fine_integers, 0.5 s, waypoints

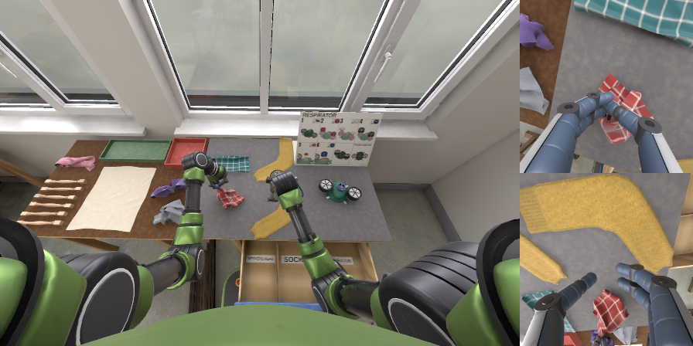R 483 -54 882, 1 14 -99, -100 6 0, 27, tips 0 -22 146, 12 21 147, -12 21 147. L 544 203 854, 6 11 -99, 21 -97 -10, 0, tips 0 3 144, 12 1 144, -12 -6 147. Base. Head 0 57. Camera 103 1 1651, 54 0 -84, 0 -100 0
48282,-5411,88225,-20831,22072,1443,2655,0,-2231,14575,1152,2119,14652,-1151,2150,14692,54375,20314,85423,-30161,-3211,-1113,0,0,349,14404,1151,100,14438,-1151,-563,14692,0,0,0,17,9992

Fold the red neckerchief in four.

48482,-5811,88225,-20795,22061,1418,2661,0,-2303,14536,1152,2227,14660,-1152,2201,14630,54569,24115,80423,-29335,-5486,168,0,0,-2033,12958,1152,1517,13633,-1151,1606,13580,-3,-6,0,17,9988
